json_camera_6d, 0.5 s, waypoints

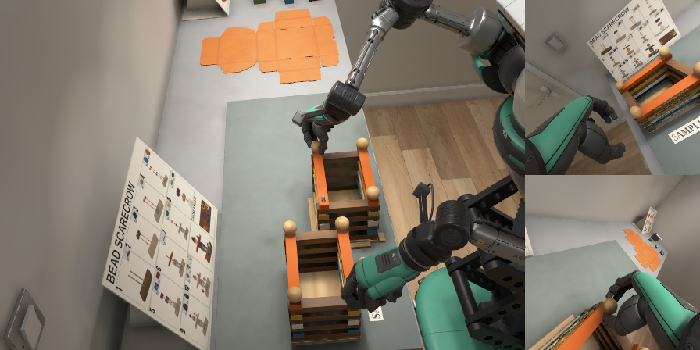R 132 -71 1367, 8 74 67, -41 -59 70, 22, tips 14 27 124, 24 64 125, 7 64 125, -10 41 57, -21 41 52. L 196 215 985, 10 73 68, 100 -9 -5, 44, tips 15 -17 125, 24 -76 125, 6 -77 125, -10 -40 66, -22 -39 59. Base. Camera 1886, -10 -74 -67
{"right": {"position": [0.132, -0.071, 1.367], "rotation": [-0.908, 0.330, -0.260, -0.413, -0.586, 0.698], "gripper": 0.022, "thumb": [0.014, 0.027, 0.124], "index": [0.024, 0.064, 0.125], "middle": [0.007, 0.064, 0.125], "ring": [-0.010, 0.041, 0.057], "little": [-0.021, 0.041, 0.052]}, "left": {"position": [0.196, 0.215, 0.985], "rotation": [-0.025, -0.680, 0.733, 0.995, -0.087, -0.047], "gripper": 0.044, "thumb": [0.015, -0.017, 0.125], "index": [0.024, -0.076, 0.125], "middle": [0.006, -0.077, 0.125], "ring": [-0.010, -0.040, 0.066], "little": [-0.022, -0.039, 0.059]}, "base": [0.000, 0.000, 0.000]}

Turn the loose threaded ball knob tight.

{"right": {"position": [0.132, -0.071, 1.366], "rotation": [-0.911, -0.214, 0.354, 0.404, -0.646, 0.648], "gripper": 0.007, "thumb": [0.017, 0.040, 0.121], "index": [0.022, 0.059, 0.123], "middle": [0.006, 0.056, 0.122], "ring": [-0.009, 0.041, 0.057], "little": [-0.021, 0.042, 0.051]}, "left": {"position": [0.196, 0.214, 0.985], "rotation": [-0.025, -0.680, 0.733, 0.995, -0.087, -0.047], "gripper": 0.044, "thumb": [0.015, -0.016, 0.124], "index": [0.024, -0.076, 0.125], "middle": [0.006, -0.077, 0.125], "ring": [-0.010, -0.041, 0.065], "little": [-0.021, -0.039, 0.059]}, "base": [0.000, 0.000, 0.000]}
